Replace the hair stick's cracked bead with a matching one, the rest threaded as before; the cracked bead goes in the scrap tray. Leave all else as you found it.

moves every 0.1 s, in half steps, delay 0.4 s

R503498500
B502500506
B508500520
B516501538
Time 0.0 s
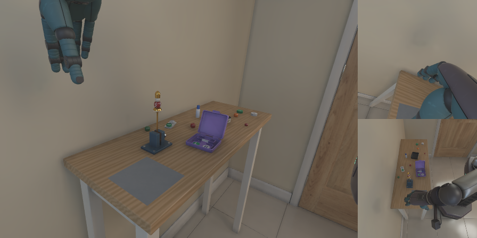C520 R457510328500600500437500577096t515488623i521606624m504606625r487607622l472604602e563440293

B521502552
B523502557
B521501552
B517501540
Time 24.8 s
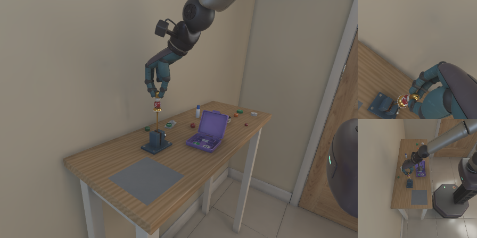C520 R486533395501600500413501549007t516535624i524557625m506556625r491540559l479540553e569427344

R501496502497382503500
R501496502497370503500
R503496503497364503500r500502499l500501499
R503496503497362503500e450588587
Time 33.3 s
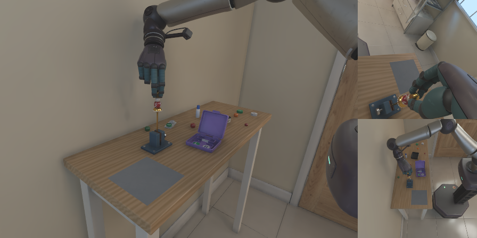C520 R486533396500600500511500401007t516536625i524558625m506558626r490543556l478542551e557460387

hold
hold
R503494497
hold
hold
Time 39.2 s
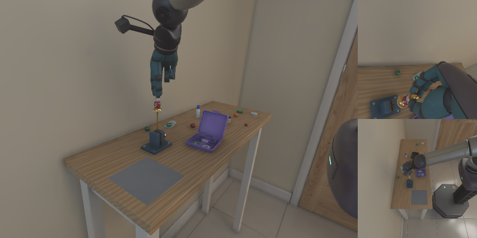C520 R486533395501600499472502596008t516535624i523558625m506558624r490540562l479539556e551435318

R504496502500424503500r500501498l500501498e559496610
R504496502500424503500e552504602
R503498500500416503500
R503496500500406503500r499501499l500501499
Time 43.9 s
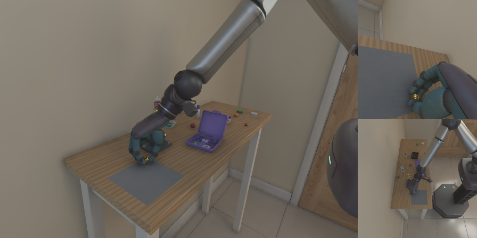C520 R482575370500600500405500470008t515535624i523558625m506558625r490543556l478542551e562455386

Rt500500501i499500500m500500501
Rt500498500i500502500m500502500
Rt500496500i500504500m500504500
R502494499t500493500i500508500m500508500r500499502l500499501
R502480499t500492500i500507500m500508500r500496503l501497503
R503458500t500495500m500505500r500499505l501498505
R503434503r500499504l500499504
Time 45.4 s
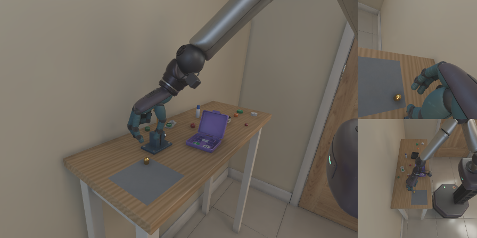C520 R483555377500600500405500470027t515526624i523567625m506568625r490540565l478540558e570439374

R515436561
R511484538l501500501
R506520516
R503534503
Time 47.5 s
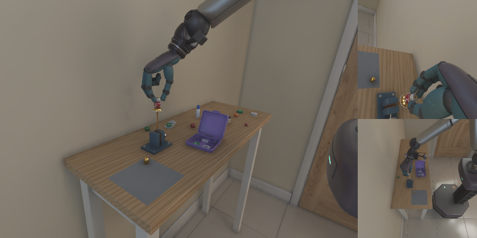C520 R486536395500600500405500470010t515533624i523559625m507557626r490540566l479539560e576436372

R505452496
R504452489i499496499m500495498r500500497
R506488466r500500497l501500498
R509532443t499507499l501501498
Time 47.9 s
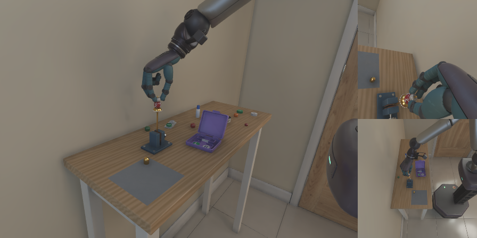C520 R486535395500600500405500470008t515534624i524558626m506556625r490540565l479539559e577435371

R511572426r500500497l501501498
R511588420r500500497l500500498
R513596419
R513598419r499501498l500500498
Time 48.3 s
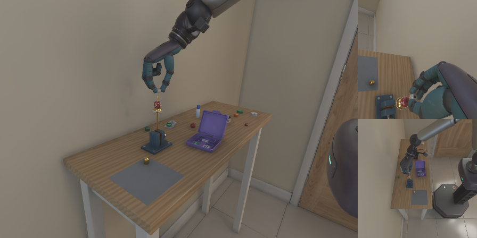C520 R487530392500600500405500470007t516535624i524558625m506556625r490540562l479540556e578432368

R513598419
R514600420
R514600423t500508497m500496499r500501499l500501499
R512596430
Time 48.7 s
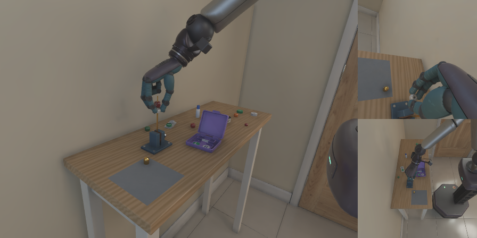C520 R488545379500600500405500470007t515534625i523557625m506556625r491540559l479540554e575435371

R507584450
R507568471r500501499
R505550488
R503532495
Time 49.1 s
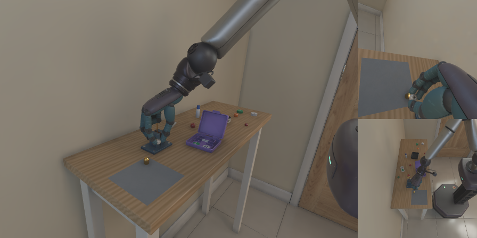C520 R490562366500600500405500470007t516535624i524557625m506556626r490541557l478541552e570444380

R502518499
hold
hold
Rt499509497i499496498
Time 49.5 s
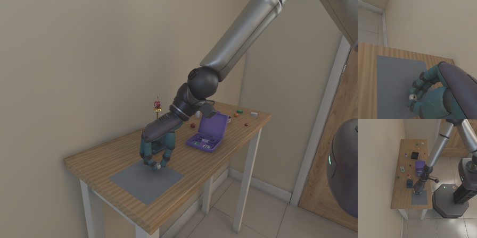C520 R490573361500600500405500470007t516535624i524557625m506556626r490542557l478541552e567451386

Rt499510497i499495498m500495498r500501499l500501499
Rt499511496
Rt500506499i500498500m500497499
Rt501500500i500500501m499500500r500499501l500499501
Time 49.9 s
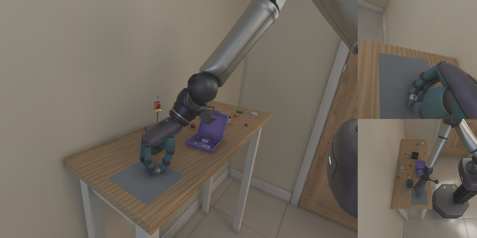C520 R490575360500600500405500470007t516535624i524557625m506555626r490542557l478541552e567453388

Rt500498500i500502500m500502500r500499501l500499501
Rt500496500i500505500m500505500
R503494500t500490500i501511500m500512500r500499502l500500501
R503482500t499487500i500514500m500515500r500500504
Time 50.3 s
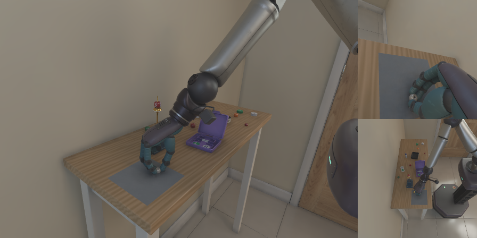C520 R490575361500600500405500470007t515534624i524557625m507555626r490543556l478542551e567453388

R503460503t499490500i500510500r500499504l501498504
R501438510t499498500i499503500m500504500l501499503
R499420524t500502500i500499500r500499505e522432439
R495408546r500499505l501498503e526430431
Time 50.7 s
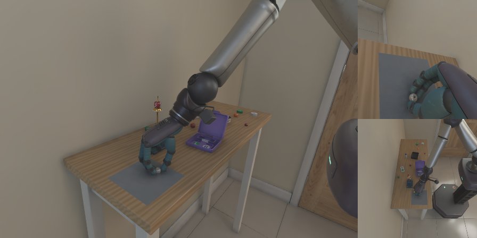C520 R490575361500600500405500470021t516528624i524564626m506563626r490541558l478541552e567453387

R492402565l501498503e528436434
R492400577e528448443
R491402583
R491402586l500501501
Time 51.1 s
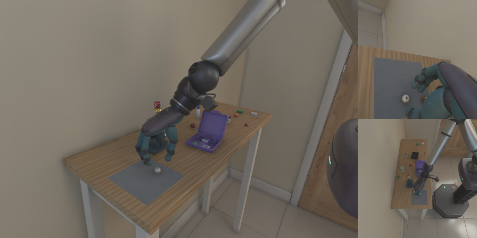C520 R490565363500600500405500470032t515523624i524570625m506570626r490540563l479540555e571442379

R491404586
R493404585
R493422579l500500501
R494456570
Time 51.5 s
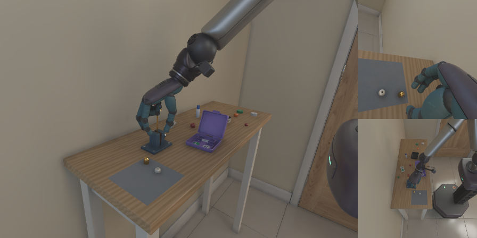C520 R488548376500600500405500470031t515524624i524570625m506570626r490540566l479538558e575435370

R496496551
R498528528
R500540513
R503538503
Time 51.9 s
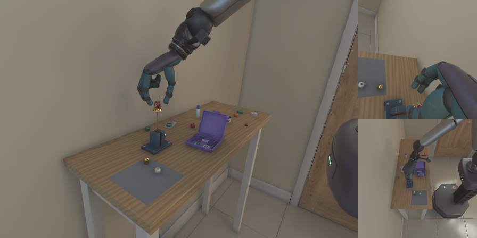C520 R487534390500600500405500470031t515524624i524570625m506570626r490540566l479539559e577433369

R503526500
hold
hold
hold
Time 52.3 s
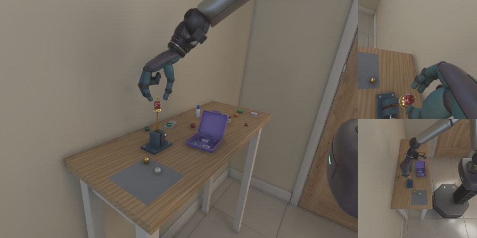C520 R486537395500600500405500470031t515524624i524570625m506570626r490540566l479539560e576436372

hold
R502498499t500505500i500495500m500495500
hold
Ri500495500m500494500
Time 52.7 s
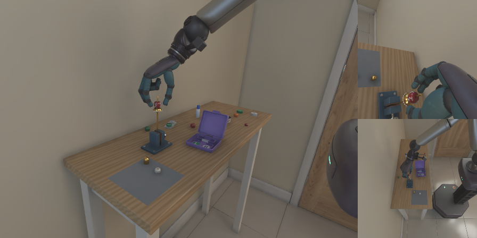C520 R486540395500600500405500470031t515524624i524570625m506570626r490540566l479539560e575437374

R502498499t500504500i500495500m500494500
Rt500504500i500495500m500494500
Ri500495500m500494500
Rt500499500i500494500m500494500
Rt500503499i499498499m500498499
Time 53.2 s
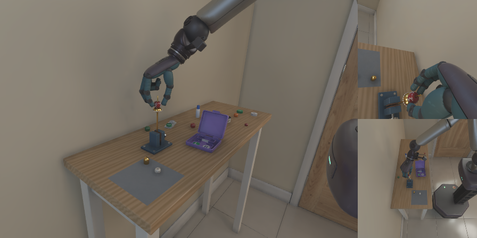C520 R486540395500600500405500470020t515529624i524564625m506564626r490540566l479539560e575437374

Rt501509498i499497499m500498498r500501498l500501498
R503498500t501514496i499497498m500497497r500500497l501500497
R502482499i499495498
R502466499i499493498m500494498r500500497l501500497
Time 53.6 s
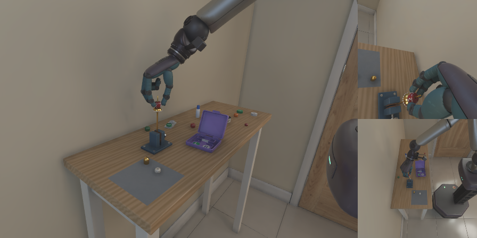C520 R486540395500600500405500470015t515529625i524560626m506559626r490540566l479539560e575437374

R502452499r500500497
R503448500l500500498
R507442505t501511497r500500497l500500498
R516442513
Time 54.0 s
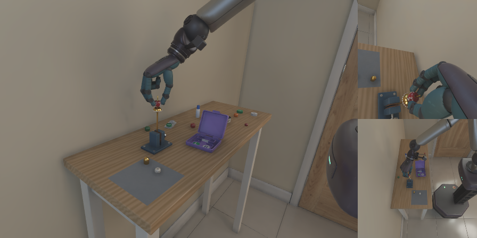C520 R486539395500600500405500470013t515532624i524561625m506560625r491540563l479539557e575437373

R539462537r499500497l500501498
R565494565500502500500
R585522585500504500500
R591536593r500501499l500501499
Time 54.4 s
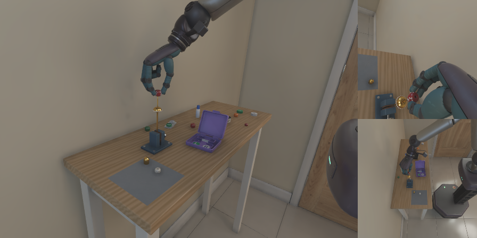C520 R487529396500600500405500470013t515531624i524561626m507559626r491540559l479539554e578433369

R593542592500504500500
R591544593500504500500e528522542
R591542593500506500500r500501499l500501499
R591544593
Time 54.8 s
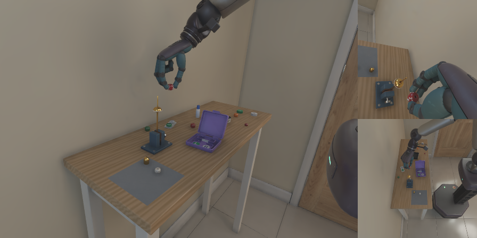C520 R499530408500600500404500471013t515531624i524561626m507559625r490540558l479540552e584433372

R593542595500506500500
R594544593r500502499
R594544593500504500500
R593544592500504500500
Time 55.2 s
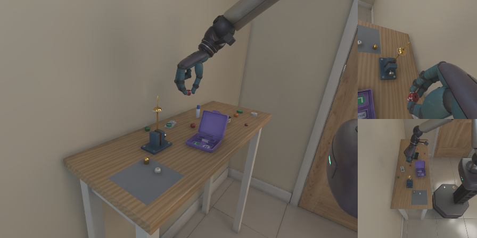C520 R514537424500600500403500474013t515531624i524561626m507559625r490541557l478542551e589437380

R591544593500506500500
R590544591502506499500
R586554587
R579562578502504499500
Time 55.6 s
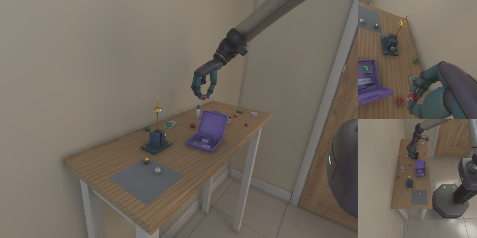C520 R530545440500600500403500476013t515531624i524561626m507559625r490543556l478542551e595444388

R558570556
R534566531
R516546513
hold
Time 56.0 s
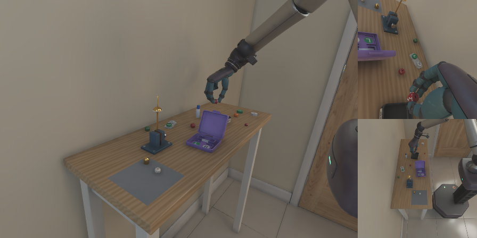C520 R544554455500600500402500479013t515531624i524561626m507559625r490543556l478542551e600454397

R502506499
hold
hold
hold
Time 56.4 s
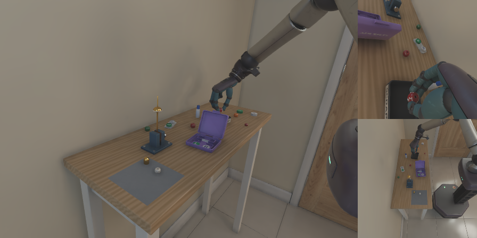C520 R549563459500600500402500480013t515531624i524561626m507559625r490543556l478542551e602460402

hold
hold
R499498496
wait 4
R502518499
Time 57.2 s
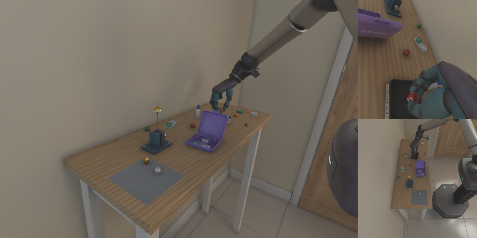C520 R549563459500600500402501480013t515531624i524561626m507559625r490543556l478542551e602460402

R504536499
R504546499
R503542500
R502534499
R502526499e493518511
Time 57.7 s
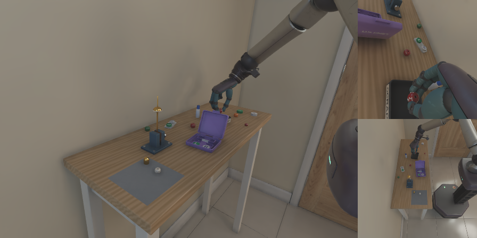C520 R549565459500600500402500480013t515531624i524561626m507559625r490543556l478542551e602462403

R500516497e492510506
R500508497
hold
hold
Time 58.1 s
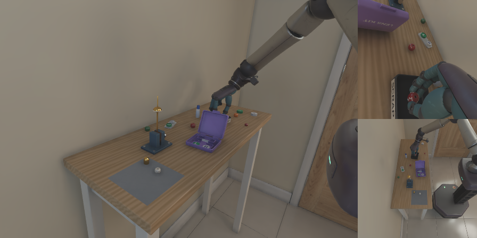C520 R549571459500600500402500480013t515531624i524561626m507559625r490543556l478542551e602465404

hold
hold
Rt501506499i499497499m500497499
Rt500499500i500499500m500499500
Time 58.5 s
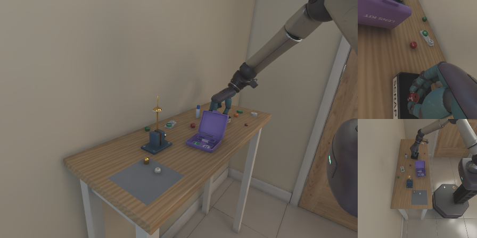C520 R549573459500600500402500480013t515531624i524560626m507559625r490543556l478542551e601466405

Rt500498500i500502500m500502500
R500496497t500496500i500505500m500505500
R500486497t500495500i500508500m500509500r500499502l500499501
R499470498i500506500r500497503l501497503
R496446495498502501500t500499500i500503500m500504500r500498506l500499504
R488432489498504501500r500499504l500499503
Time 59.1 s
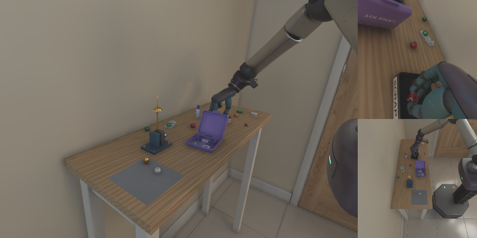C520 R549573459500600500402500480017t515529624i524562626m507560626r490543556l478542551e601466405

R459440469500510500500i500499500r500500503l500501504
R428464448500518500500m500499500r500500502l501499504
R405486434500522500500r500500502l501499504
R395500429500524500500r500500502
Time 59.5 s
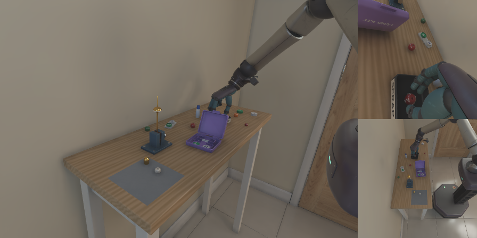C520 R549568459500600500402500480028t515525624i524568626m507568626r490540560l478540554e601462403

R394508427500526500500r500500502
R398512429501524502500r500500502
R420522442501518502500r500500502
R445530460501512502500
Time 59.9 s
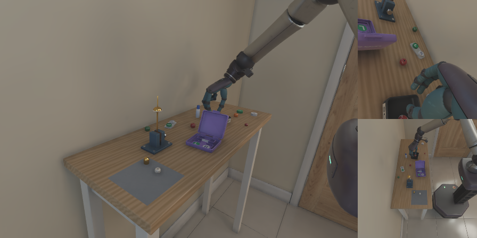C520 R539562453500600500401500488026t515526624i524567626m507567626r490541563l479539558e598456399

R474526478
hold
R498504494
R500500497500500500500
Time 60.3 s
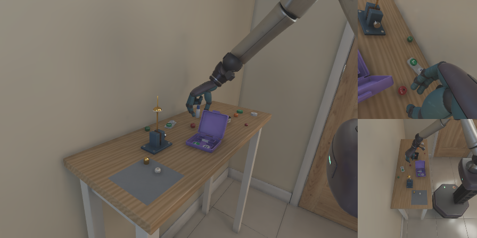C520 R522564442500600500400500502026t515526624i524567626m507567626r490540565l479539559e590452395

hold
hold
R502516499t500498500i500503500m500503500
R502532499
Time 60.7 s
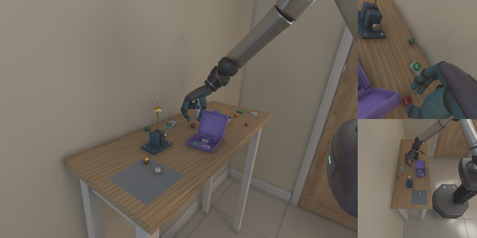C520 R518568439500600500400500505026t515526624i524567626m507567626r490540566l479539559e589454396

R502538499e491526518
R500532500
R500520497
hold
R502502499
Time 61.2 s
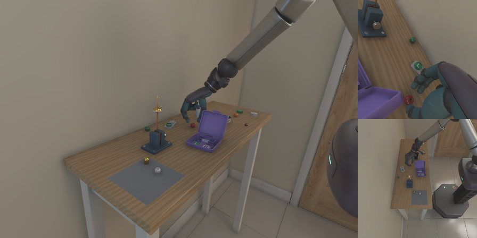C520 R518571439500600500400500505030t515524624i524570626m507570626r490540566l479539559e588456398

hold
hold
hold
hold
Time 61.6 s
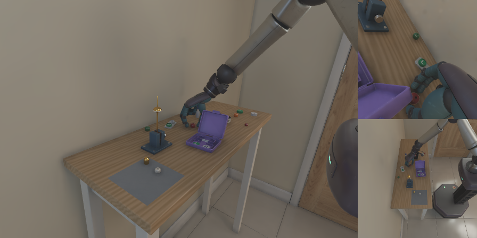C520 R518574439500600500400500504031t515524624i524570626m507570626r490540566l479539559e588458399

hold
R503498500
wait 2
R502500499t500506500i500494500m500494500
hold
Ri500493500m500494500
Rt500504500i500493500m500494500
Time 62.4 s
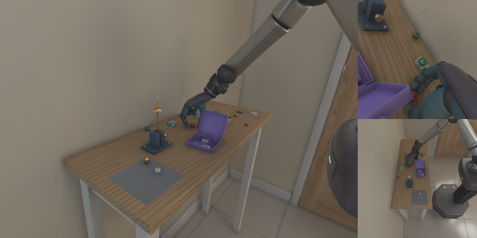C520 R518575439500600500400500505031t515524624i524570626m507570626r490540566l479539559e588458399

Rt500504500i500494500m500494500
Rt500504500i500493500m500494500
Rt500499499i499499499
Rt500506498i499496498m499498498
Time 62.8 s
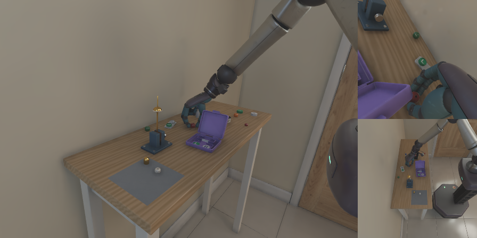C520 R518575439500600500400500505019t515530624i524564626m507564626r490540566l479539559e588458399

Rt501511497i498495498m499497498r500500498l500501498
R500496497t501513497r500500497l501500497
R500482497t501510498i499495499
R499462496i499494498r500500497l501500497
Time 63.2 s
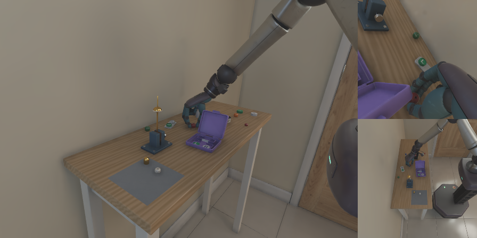C520 R518575439500600500400500505016t515529624i524560626m507559626r490540566l479539559e588458399

R494432487i499493498m500496498r500500497
R484408474500498500500l500500498
R467400452r499500497l500500498
R453404432500496500500t501510497l500500498
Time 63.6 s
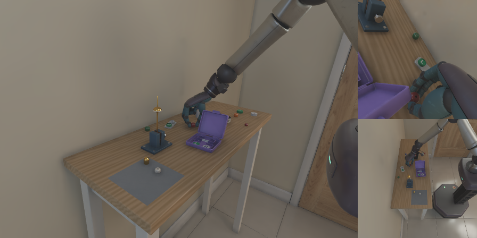C520 R518573439500600500400500505014t515531624i524561626m506559626r491540563l479539556e588456398

R442414416r500501497l500501498
R440420410500496500500l500501498
R437422407r500501498
R436424405500496500500t501511497r499501499l500501499
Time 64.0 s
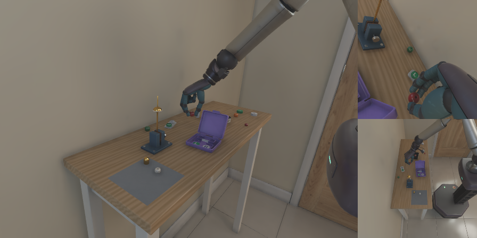C520 R513557433500600500400500504014t515531624i524560626m506559625r490540559l479539554e586446389

R436424405i499493498r499501499
R436426405l500501499
R435424408500498500500
R438430411500496500500t501512497r500501499
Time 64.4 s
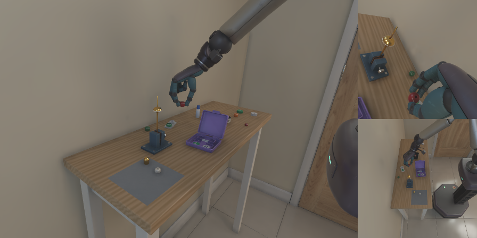C520 R503544418500600500400500502014t515531624i524560626m506559625r490541557l479540552e582436376

R450454425
R462480443m500496498
R479498468i498492497r500501500
R491502486498500501500
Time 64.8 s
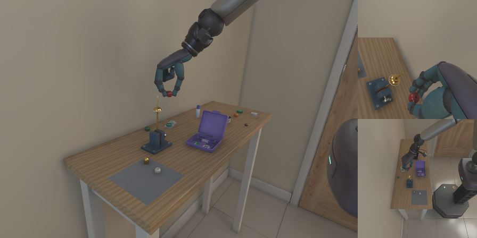C520 R491532402500600501400500500013t515531624i524560626m506559625r490542556l478541551e579430364

hold
hold
hold
hold
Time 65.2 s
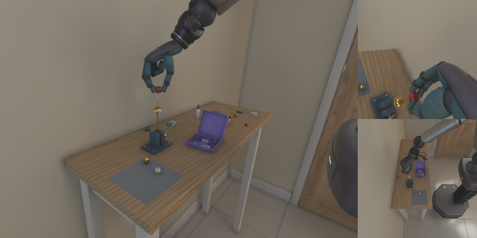C520 R486530395500600500400500499013t514531624i524560626m506559625r490543556l478542551e576429361

hold
R503498500
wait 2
R504502499
R504504499
R504508499
R503510500
R503510500
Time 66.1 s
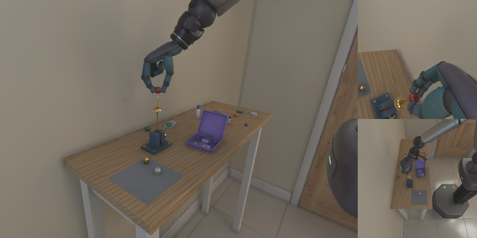C520 R486530395500600500400500499013t514531624i524560626m506559625r490543556l478542551e577429361

R502512499
R502516499
R502522499
R503526500
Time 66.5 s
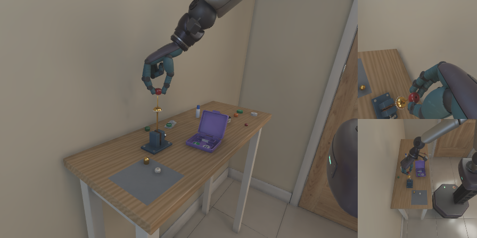C520 R486531395500600500400500499013t514531624i524560626m506559625r490543556l478542551e576430362

R503528500
R503528500
R504526499
R503522500e488508505
